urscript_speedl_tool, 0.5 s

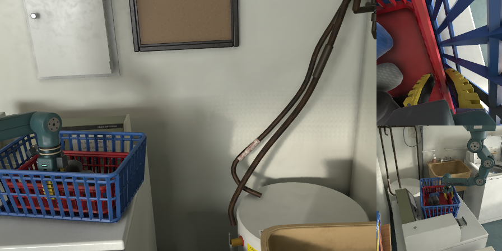R -458 639 1128, -2 99 -13, -20 -13 -97, 27. Base. Camera 968, -2 36 93, 100 6 0

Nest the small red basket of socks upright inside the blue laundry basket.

speedl(in_tool([0.000, 0.018, -0.178, 0.26, 0.00, 0.00]), a=5)
rq_move(183)
set_base([0.000, 0.000, 0.000])
